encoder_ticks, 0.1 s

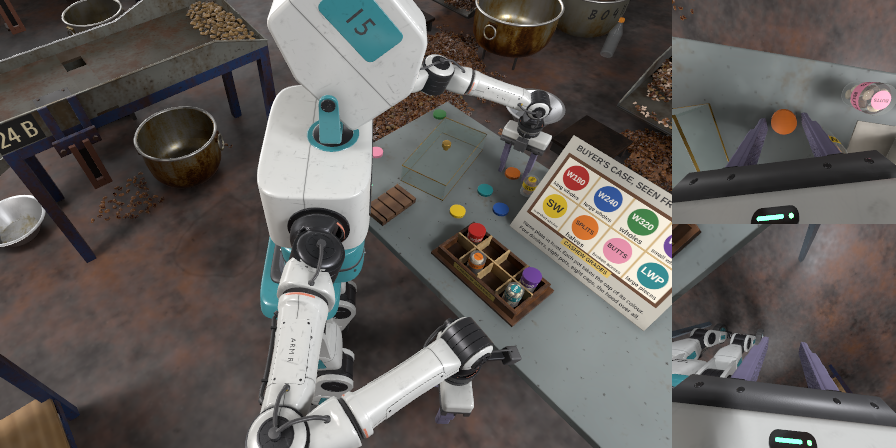R joints 75 97 -69 131 -85 93 34, 291 -400 178, 0 0 -100, 0 -100 0, 57. L joints 79 35 -98 42 -86 74 -115, 599 383 13, 0 0 -100, 84 -54 0, 64. Torso joints 402. Base. Camera 137 -712 1109, -6 62 -78, 100 6 -3
2903,3154,1259,3536,1086,3110,2437,57,2948,2441,937,2524,1073,2893,735,64,402,0,0,2048

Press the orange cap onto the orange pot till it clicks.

2903,3154,1259,3536,1086,3110,2437,57,2948,2441,937,2523,1073,2894,735,36,402,0,0,2048
